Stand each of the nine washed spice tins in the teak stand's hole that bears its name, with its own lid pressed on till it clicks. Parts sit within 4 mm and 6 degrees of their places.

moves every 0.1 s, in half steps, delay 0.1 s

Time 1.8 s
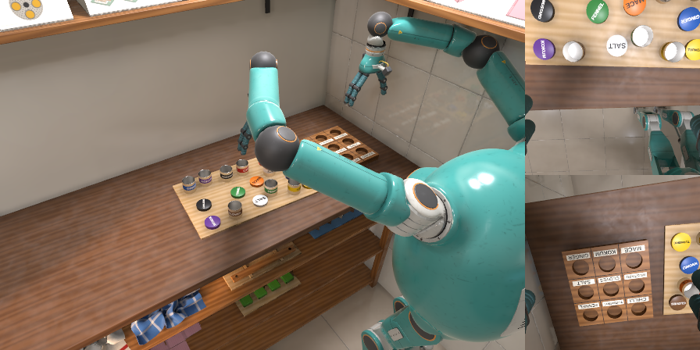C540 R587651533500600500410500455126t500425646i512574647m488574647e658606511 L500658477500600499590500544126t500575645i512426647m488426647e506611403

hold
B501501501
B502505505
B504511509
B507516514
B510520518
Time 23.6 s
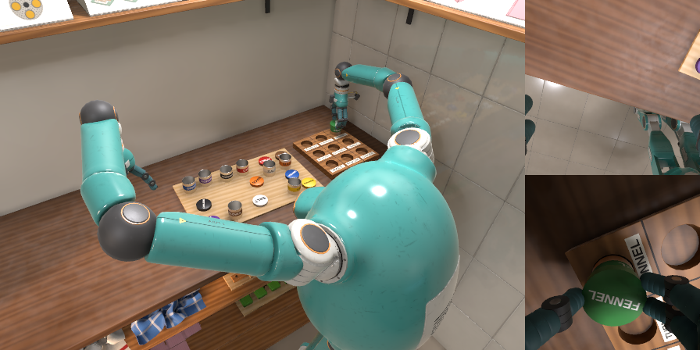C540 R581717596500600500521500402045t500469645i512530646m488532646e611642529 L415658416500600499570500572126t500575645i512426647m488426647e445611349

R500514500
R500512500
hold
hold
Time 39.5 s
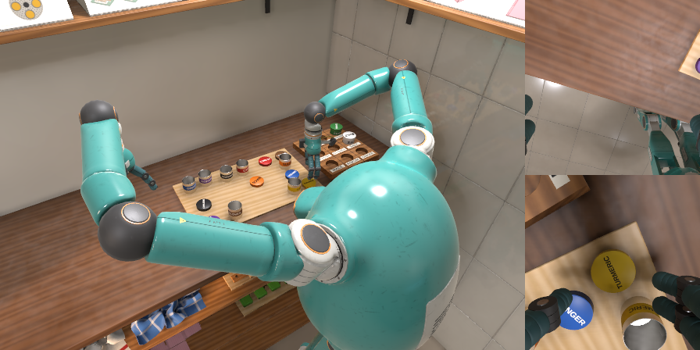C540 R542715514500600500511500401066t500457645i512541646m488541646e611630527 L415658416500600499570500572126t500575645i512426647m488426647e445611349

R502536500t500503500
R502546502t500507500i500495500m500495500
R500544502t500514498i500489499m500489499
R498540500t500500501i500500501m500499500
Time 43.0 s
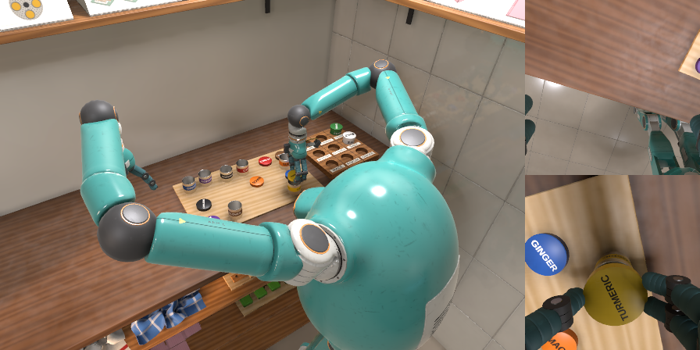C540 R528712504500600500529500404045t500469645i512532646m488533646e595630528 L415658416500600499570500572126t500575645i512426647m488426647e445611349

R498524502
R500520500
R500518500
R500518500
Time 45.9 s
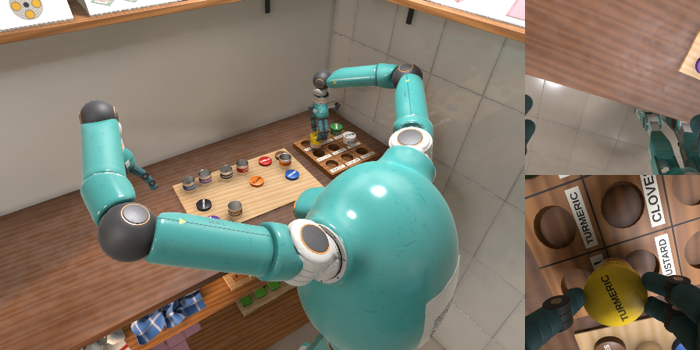C540 R556711568500600500529500404045t500469645i512532646m488533646e616633527 L415658416500600499570500572126t500575645i512426647m488426647e445611348

R530504568
R522504550
R513506532
R508504515
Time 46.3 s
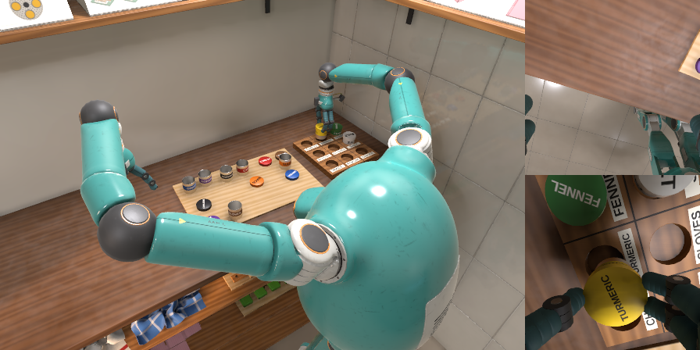C540 R563711584500600499529499404045t500469645i512532646m488533646e611637528 L415658416500600499570500572126t500575645i512426647m488426647e445611349

R501502504
hold
hold
R498504500501500496500
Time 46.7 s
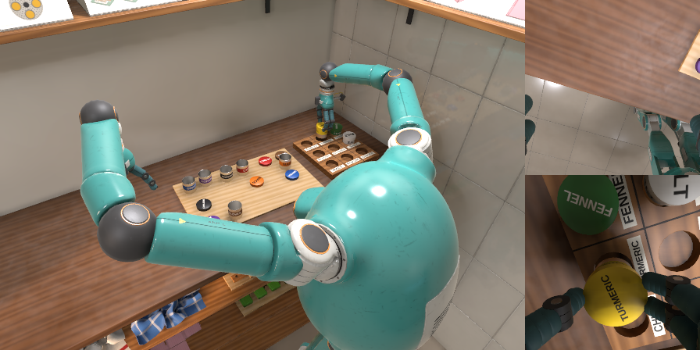C540 R564712586500600500529500404045t500469645i512532646m488533646e610638529 L415658416500600499570500572126t500575645i512426647m488426647e445611349

R498508502501500492500
R498512502e484498501
R500512500
R500516500
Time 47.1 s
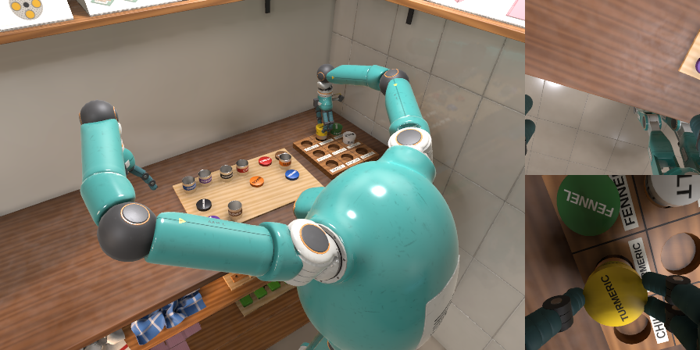C540 R563714586504600501529499404045t500469645i512532646m488533646e607638529 L415658416500600499570500572126t500575645i512426647m488426647e445611349

R502524500
R500522500
R500518500
R500514500
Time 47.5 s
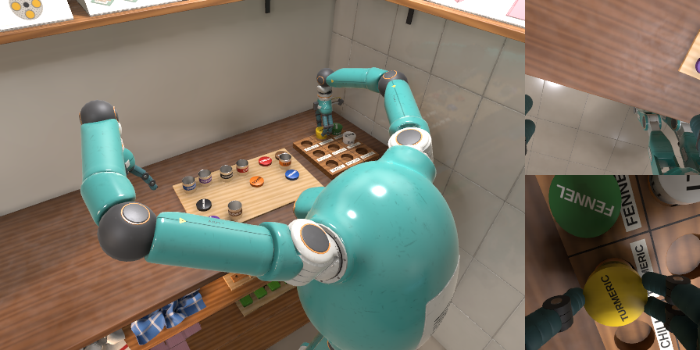C540 R564718586504600500529499404045t500469645i512532646m488533646e607640529 L415658416500600499570500572126t500575645i512426647m488426647e445611349

R500510500
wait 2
Rt500517495i500486497m500485497
Rt500506499i500495499m500495499
R500500500t500499500i500501500m500501500
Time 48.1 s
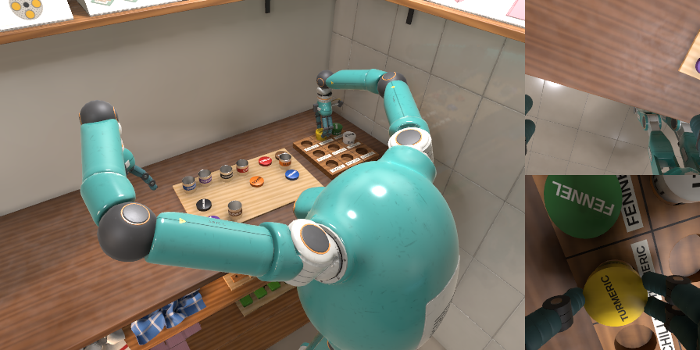C540 R564720586504600500529499404046t500469645i512532646m488533646e606641529 L415658416500600499570500572126t500575645i512426647m488426647e445611349

R500496500t500498500i500502500m500502500
R496488497499500504500t500497500i500503500m500503500
R489478494499500508500t500497500i500504500m500504500
R470478483499498506500t500491500i500508500m500509500
R450482470m500506500
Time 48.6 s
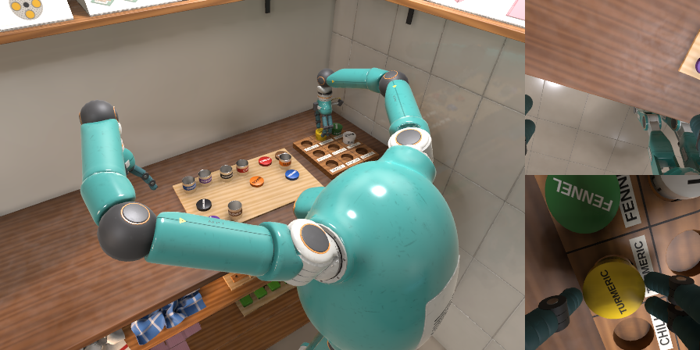C540 R562717585501600500529500404052t500466645i512535646m488536646e608639529 L415658416500600499570500572126t500575645i512426647m488426647e445611349

R432486459500498500500i500505500
R422488455500496500500
R417492450
R419496451500498500500
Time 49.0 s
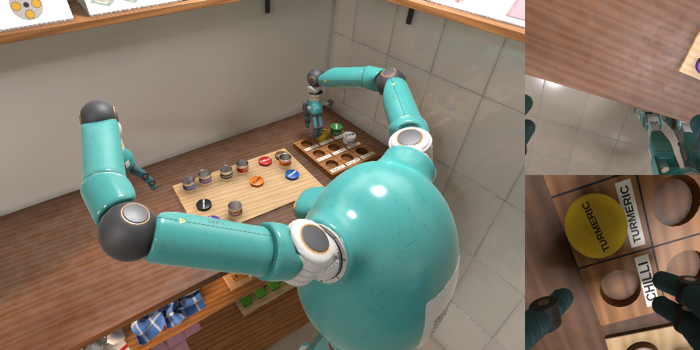C540 R548714577500600500531500405066t500458645i512541647m488541647e603637529 L415658416500600499570500572126t500575645i512426647m488426647e445611349

R419498451500498500500
R417498450500496500500
R417500450
R417500450500498500500
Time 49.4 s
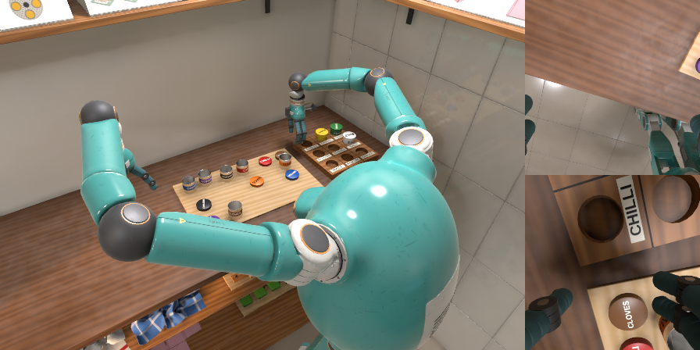C540 R530713566500600500533500406066t500458645i512541647m488541647e593637529 L415658416500600499570500572126t500575645i512426647m488426647e445611349

R416500452500496500500e435498490
R420502453
R428504458500498500500
R441506466500498500500
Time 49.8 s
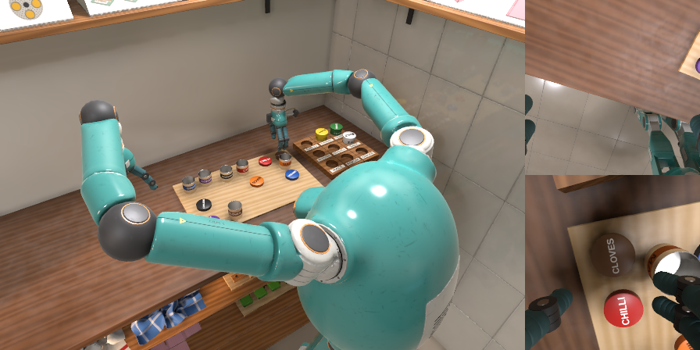C540 R512713555500600500535500406066t500458645i512541647m488541647e579638527 L415658416500600499570500572126t500575645i512426647m488426647e445611349

R455504475
R472504483500498500500
R487502492
R496500497
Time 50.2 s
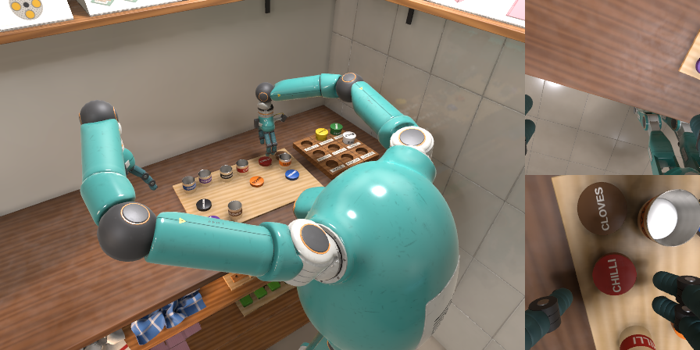C540 R502715549500600500537500407066t500458645i512541647m488541647e570639525 L415658416500600499570500572126t500575645i512426647m488426647e445611349

R500500500
hold
R500504500t500504500i500496500m500496500
R502520500i500497500m500497500
R504538503t500511499i500492499m500492499
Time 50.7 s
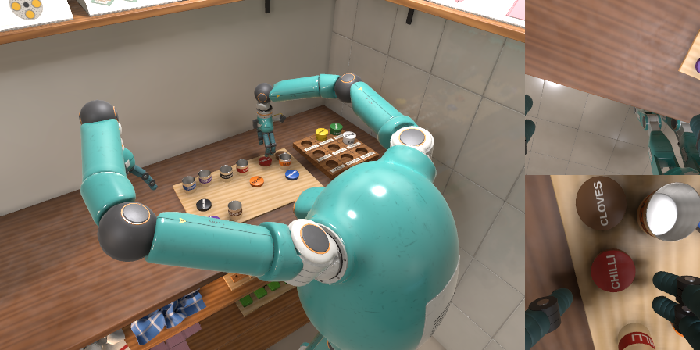C540 R501715549500600500537500407066t500458645i512541647m488541647e570640525 L415658416500600499570500572126t500575645i512426647m488426647e445611349

R502546502t500503500i500498500m500498500
R500546500t500510499i500492499m500492499
R500540500t500497501i500501501m500501501
R502534500
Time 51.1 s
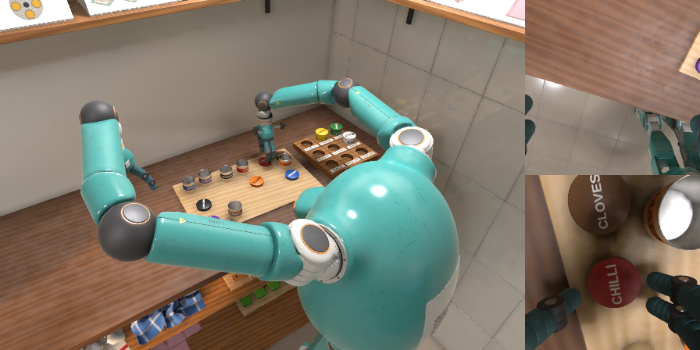C540 R501724549500600500537500407053t500465645i512536646m488536646e569644525 L415658416500600499570500572126t500575645i512426647m488426647e445611349

R500522500
R500514500t500497500m500502500
hold
R500502500
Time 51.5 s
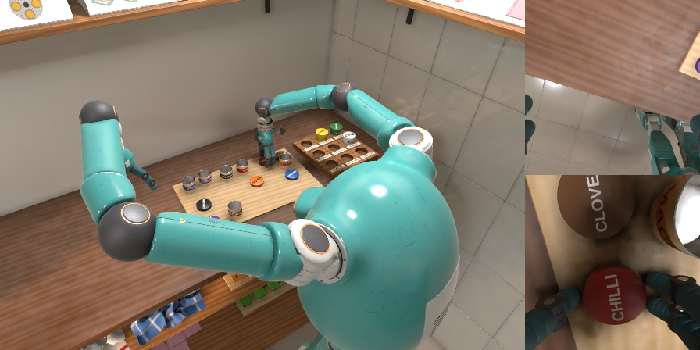C540 R502729549500600500537500407056t500463646i512536647m488536647e568647525 L415658416500600499570500572126t500575645i512426647m488426647e445611349

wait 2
Rt500505500i500495500m500495500
hold
Rt500505500m500495500
Rt500505500i500495500m500495500
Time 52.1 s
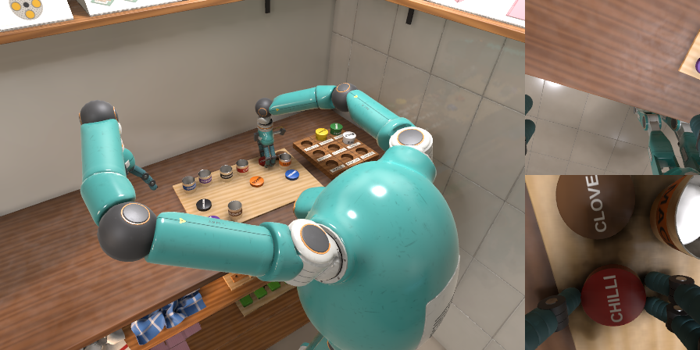C540 R502730549500600500537500407051t500466646i512534647m488534647e568648524 L415658416500600499570500572126t500575645i512426647m488426647e445611349

Rt500501500i500494500m500499500
hold
Rt500505499i500497499m500496499
Rt500514497i500492498m500489498
Rt500523493i500485496m500483496
Rt500524492i500483495m500481495
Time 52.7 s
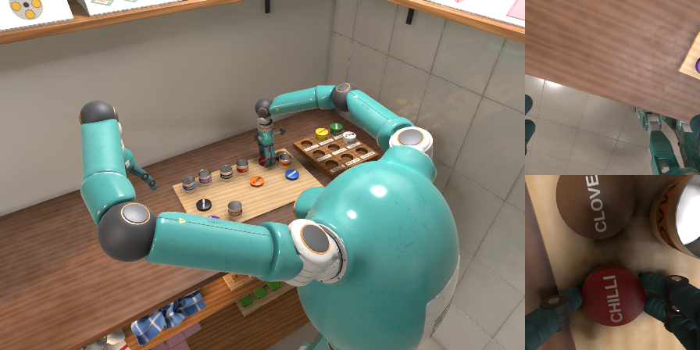C540 R502730549500600500537500407047t500467645i512531647m488533647e568648524 L415658416501600499570500572126t500575645i512426647m488426647e445611349

R500494500500498500500t500524492i500482495m500480495
R498480500t500523493
R494462497500494502500
R491450493500490500500
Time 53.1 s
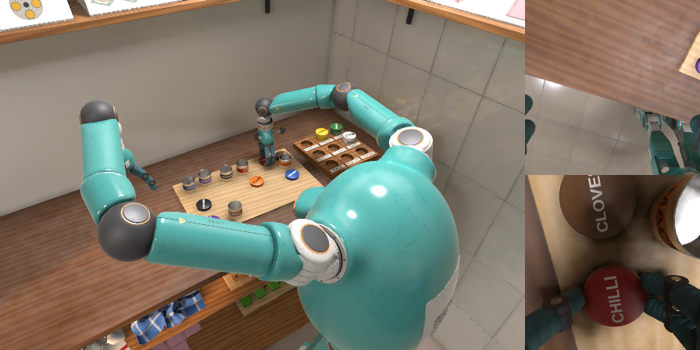C540 R502728549500600500538500407045t500469645i512530646m488532646e568647525 L415658416500600499570500572126t500575645i512426647m488426647e445611349

R480442485500486500500
R464438474500486500500
R449448464500486500500
R438468456500486500500
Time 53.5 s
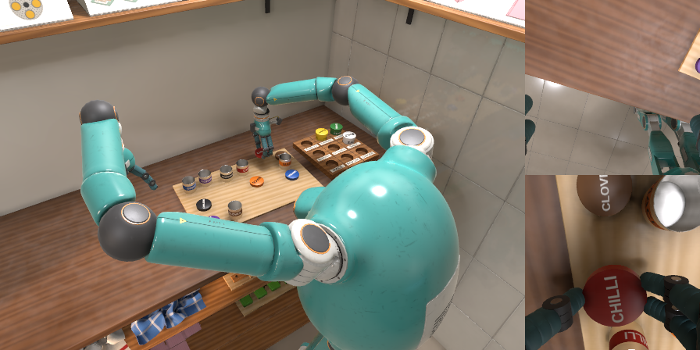C540 R497715546500600500546500411045t500469645i512530646m488532646e567641523 L415658416500600499570500572126t500575645i512426647m488426647e445611349

R436486455500486500500
R443498461500486500500
R454502468500488500500
R469506479500490500500
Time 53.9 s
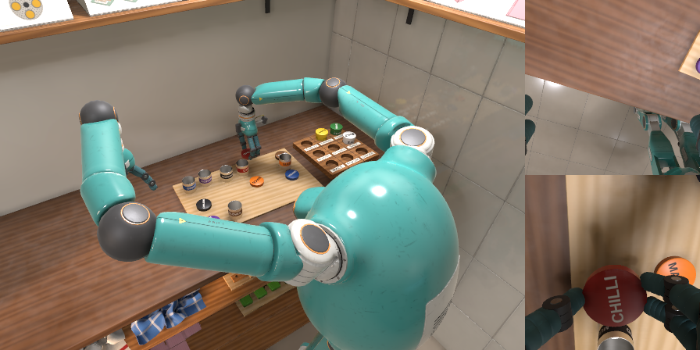C540 R484711537500600500556500417045t500469645i512530646m488532646e555640518 L415658416501600499570500572126t500575645i512426647m488426647e445611349

R483506489500494500500
R495504495
hold
R500500500
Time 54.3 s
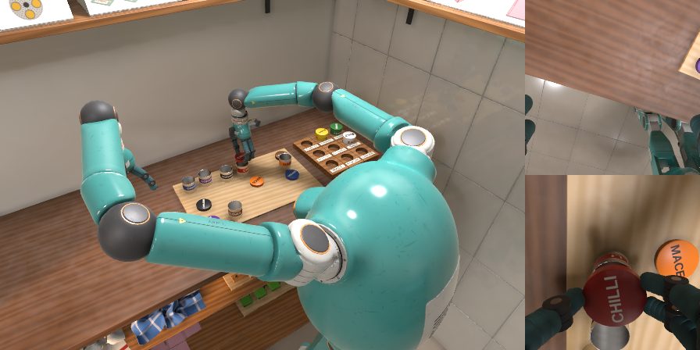C540 R479712533500600500560500420045t500469645i512530646m488532646e551642515 L415658416500600499570500572126t500575645i512426647m488426647e445611349

hold
R500506502
R500518502
R500524502
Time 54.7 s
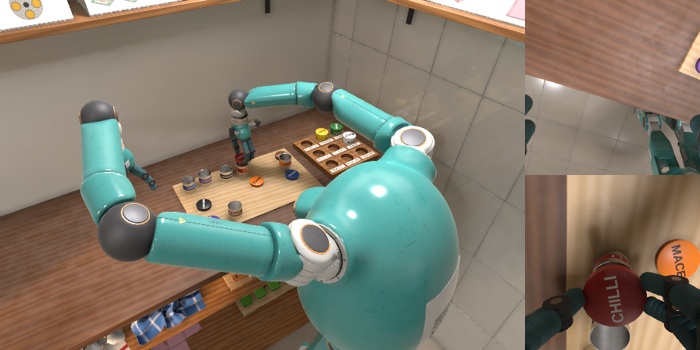C540 R479713534500600500560500420045t500469645i512530646m488532646e551642515 L415658416500600499570500572126t500575645i512426647m488426647e445611349

R500522502
R500518502
R500518500
R500518500
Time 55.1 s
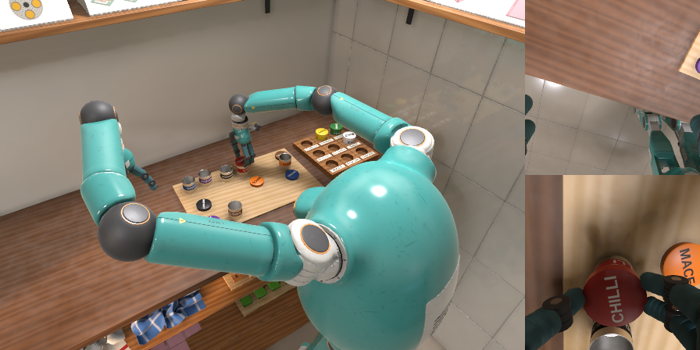C540 R479718534500600500560500420045t500469645i512530646m488532646e550645514 L415658416500600499570500572126t500575645i512426647m488426647e445611349

R500520500
R500518500
R500518500
R500520500
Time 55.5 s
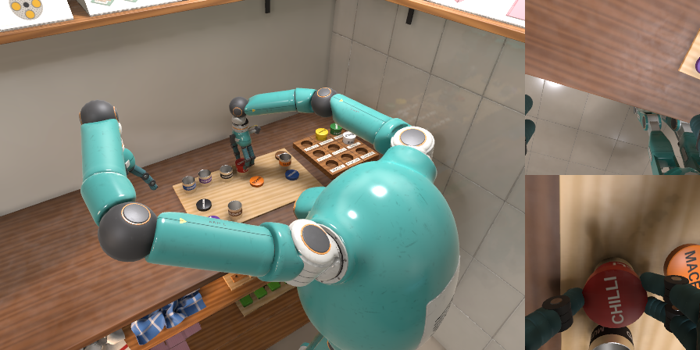C540 R479720534500600500560500420045t500469645i512530646m488532646e550646514 L415658416500600499570500572126t500575645i512426647m488426647e445611349

hold
hold
hold
R504500501500498500500
R509482506500496500500
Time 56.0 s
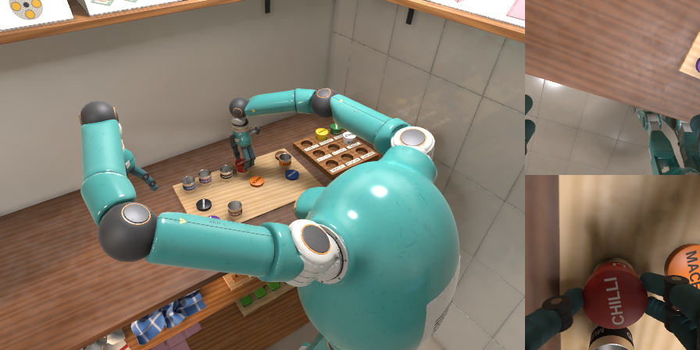C540 R479720534500600500560500420045t500469645i512530646m488532646e550647514 L415658416501600499570500572126t500575645i512426647m488426647e445611349

R527470519500492498500
R550458532500490500500
R572464542500490500500
R585476550500488500500e577470537
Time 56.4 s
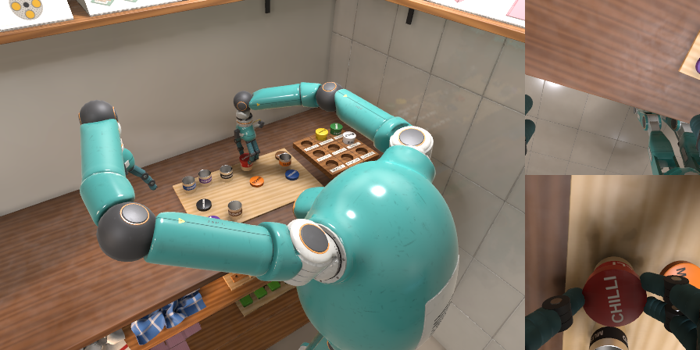C540 R485715538500600500564500423045t500469645i512530646m488532646e556642519 L414658416500600499570500572126t500575645i512426647m488426647e445611349

R590486555498488500500
R588492557498488500500
R589496555500488500500
R592498555500488500500
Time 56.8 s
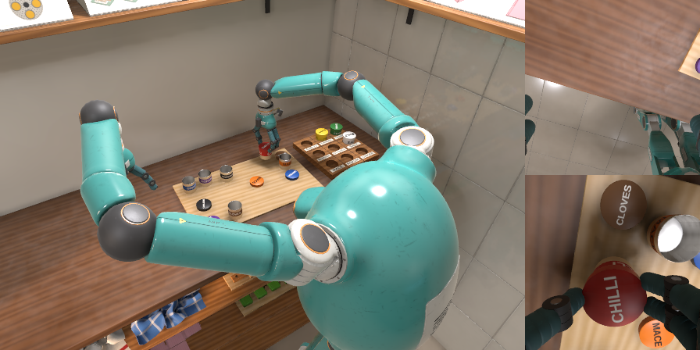C540 R504711549500600500570500429045t500469645i512530646m488532646e574637526 L415658416500600499570500572126t500575645i512426647m488426647e445611349

R592500557500490500500
R592502557498490498500
R589502555498488498500
R589502555500488500500
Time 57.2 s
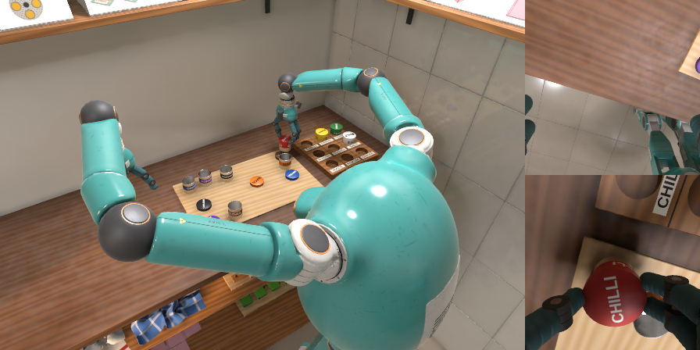C540 R525711562500600500576500435045t500469645i512530646m488532646e590637529 L415658416500600499570500572126t500575645i512426647m488426647e445611349

R579504549500488500500
R564504541500490500500
R548504530500492500500
R531506519502492500500
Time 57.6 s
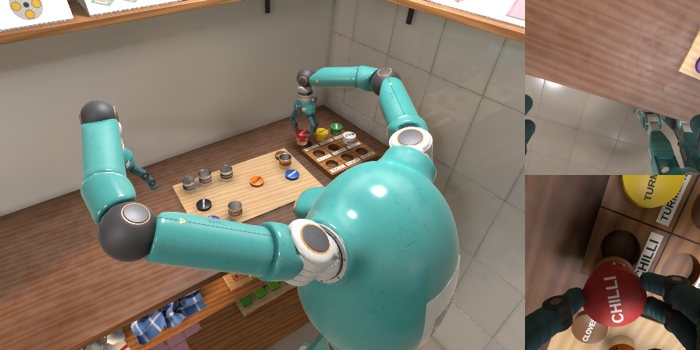C540 R542711573500600500582500442045t500469645i512530646m488532646e601637529 L415658416500600499570500572126t500575645i512426647m488426647e445611349

R515504510
hold
hold
hold
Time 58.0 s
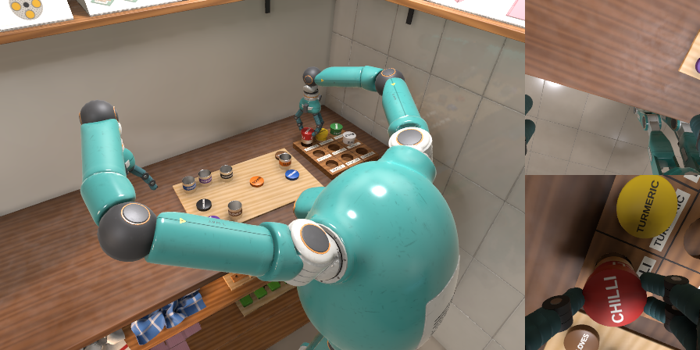C540 R546712575500600500584501445045t500469645i512530646m488532646e604638529 L415658416500600499570500572126t500575645i512426647m488426647e445611349

R500510500
R500520500
R500526500
R498524500
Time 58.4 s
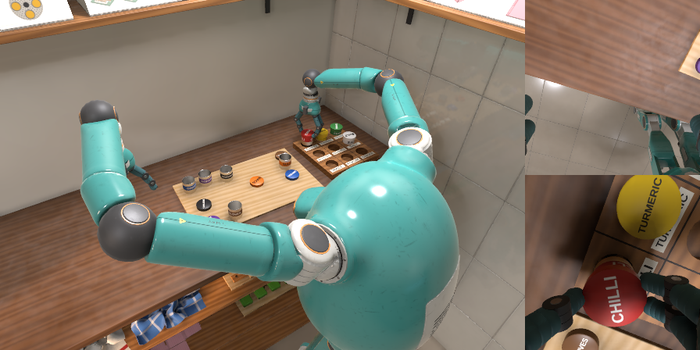C540 R546715575500600500584500445045t500469645i512530646m488532646e603639529 L415658416500600499570500572126t500575645i512426647m488426647e445611349

R498522500
R500520500e494502501
R502516500
R500508500
